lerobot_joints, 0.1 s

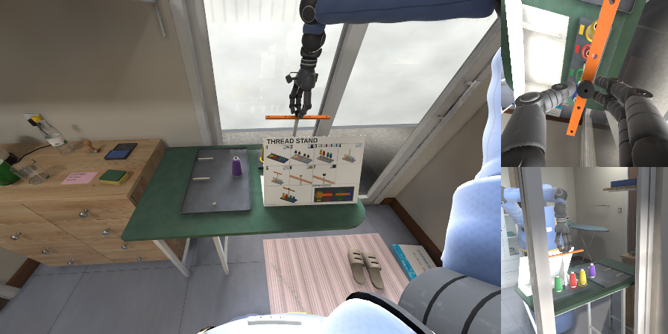R joints 129 41 -124 90 -84 28 131, 814 -380 305, 0 0 -100, 100 1 0, 31, tips 0 -27 177, 15 27 178, -15 26 178. Torso joints 615. Base. Camera 138 -23 637, 72 -14 -68, -19 -98 0
{"j1.pos": 128.8, "j2.pos": 41.4, "j3.pos": -124.1, "j4.pos": 90.3, "j5.pos": -83.7, "j6.pos": 27.8, "j7.pos": 131.3, "grip.pos": 20, "thumb_x.pos": 0.0, "thumb_y.pos": -26.8, "thumb_z.pos": 176.7, "index_x.pos": 15.2, "index_y.pos": 26.8, "index_z.pos": 178.4, "middle_x.pos": -15.2, "middle_y.pos": 25.8, "middle_z.pos": 178.2, "t1.pos": 615.3, "forward.pos": 0.0, "left.pos": 0.0, "turn_left.pos": 0.0}

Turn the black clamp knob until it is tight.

{"j1.pos": 130.0, "j2.pos": 40.9, "j3.pos": -126.3, "j4.pos": 90.6, "j5.pos": -82.1, "j6.pos": 28.9, "j7.pos": 124.2, "grip.pos": 21, "thumb_x.pos": 0.0, "thumb_y.pos": -26.9, "thumb_z.pos": 176.7, "index_x.pos": 15.2, "index_y.pos": 26.4, "index_z.pos": 178.4, "middle_x.pos": -15.2, "middle_y.pos": 25.9, "middle_z.pos": 178.1, "t1.pos": 615.8, "forward.pos": 0.0, "left.pos": 0.0, "turn_left.pos": 0.0}
